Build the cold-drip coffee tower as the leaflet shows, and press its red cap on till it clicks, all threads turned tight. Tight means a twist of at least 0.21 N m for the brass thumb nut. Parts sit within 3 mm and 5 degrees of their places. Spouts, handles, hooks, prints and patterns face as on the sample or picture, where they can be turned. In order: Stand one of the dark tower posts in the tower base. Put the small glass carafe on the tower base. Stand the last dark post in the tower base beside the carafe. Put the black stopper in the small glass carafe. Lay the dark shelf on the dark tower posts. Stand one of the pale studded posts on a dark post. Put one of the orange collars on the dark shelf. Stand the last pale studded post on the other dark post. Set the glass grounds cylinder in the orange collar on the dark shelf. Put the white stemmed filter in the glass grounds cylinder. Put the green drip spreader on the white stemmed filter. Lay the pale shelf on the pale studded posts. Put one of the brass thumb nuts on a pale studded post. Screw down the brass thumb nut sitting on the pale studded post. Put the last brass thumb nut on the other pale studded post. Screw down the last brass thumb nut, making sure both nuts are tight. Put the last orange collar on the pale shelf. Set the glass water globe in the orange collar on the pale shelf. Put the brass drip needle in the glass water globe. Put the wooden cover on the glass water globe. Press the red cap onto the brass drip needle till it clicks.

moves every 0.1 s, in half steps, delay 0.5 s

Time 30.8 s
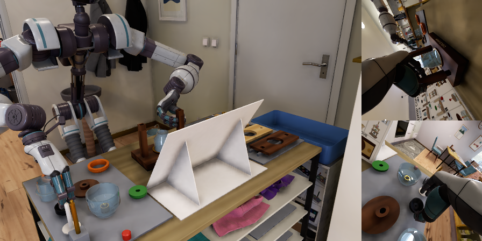C521 R408625429502600498566497425066t521515653i530601655m505601654e280567486 L493609531555525420582503557017t521462653i534425655m509424654e511587700

L502522498
L502520498
L502520500
L502518500
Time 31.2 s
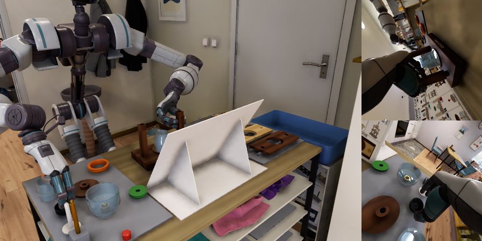C521 R408625429502600498566497425066t521515653i530601655m505601654e280567486 L493611531555525420582503557017t520462652i534425655m508424654e510588700

L502518500
L502516500502500500500
Lt508465487
hold
